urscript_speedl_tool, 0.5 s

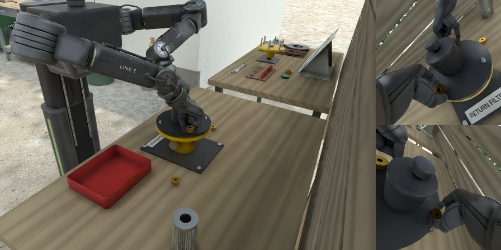R 24 438 714, -2 100 -1, 95 2 32, 10, tips 13 24 104, 14 56 105, 6 37 56, -8 34 50, -18 33 45. L -18 438 870, -1 100 0, -87 -1 49, 11, tips 14 -23 104, 12 -56 105, 5 -37 57, -8 -34 51, -18 -34 46. Base. Camera 572, 2 51 86, 100 -4 0

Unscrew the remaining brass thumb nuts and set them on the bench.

speedl(in_tool([-0.001, 0.000, -0.001, -0.02, 0.01, -1.86]), a=5) # right
rq_move(255) # right
set_thumb([0.001, -0.011, 0.006]) # right
set_index([0.000, 0.000, -0.001]) # right
set_middle([0.000, 0.002, -0.005]) # right
set_ring([0.000, 0.002, -0.004]) # right
set_little([0.000, 0.003, -0.003]) # right
speedl(in_tool([0.000, 0.000, 0.000, 0.00, -0.01, -1.86]), a=5) # left
rq_move(255) # left
set_thumb([-0.002, 0.020, 0.008]) # left
set_index([-0.003, -0.020, 0.010]) # left
set_middle([0.000, -0.002, -0.004]) # left
set_ring([0.000, -0.002, -0.007]) # left
set_little([-0.001, 0.001, -0.005]) # left
set_base([0.000, 0.000, 0.002])
